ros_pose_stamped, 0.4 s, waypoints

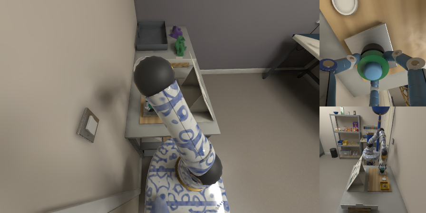R 460 215 86, 0 1 -100, -75 -66 -1, 51, tips 0 -33 146, 32 13 146, -26 20 146. Base. Head 0 57. Camera 10 152 754, 54 0 -84, 0 -100 0
pose: {position: {x: 0.4596, y: 0.2149, z: 0.0864}, orientation: {x: -0.910, y: 0.414, z: 0.000, w: 0.005}}
gripper: {position: 0.0507}
thumb: {thumb_x: 0.0000, thumb_y: -0.0329, thumb_z: 0.1460}
index: {index_x: 0.0316, index_y: 0.0130, index_z: 0.1457}
middle: {middle_x: -0.0261, middle_y: 0.0202, middle_z: 0.1458}
base: {forward: 0.0000, left: 0.0000, turn_left: 0.000}
head: {pan: 0.000, tilt: 0.999}

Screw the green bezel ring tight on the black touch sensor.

pose: {position: {x: 0.4600, y: 0.2142, z: 0.0872}, orientation: {x: -0.873, y: 0.488, z: -0.001, w: 0.006}}
gripper: {position: 0.0359}
thumb: {thumb_x: 0.0000, thumb_y: -0.0100, thumb_z: 0.1370}
index: {index_x: 0.0003, index_y: 0.0041, index_z: 0.1326}
middle: {middle_x: -0.0033, middle_y: -0.0022, middle_z: 0.1327}
base: {forward: 0.0001, left: 0.0001, turn_left: 0.000}
head: {pan: 0.000, tilt: 0.998}
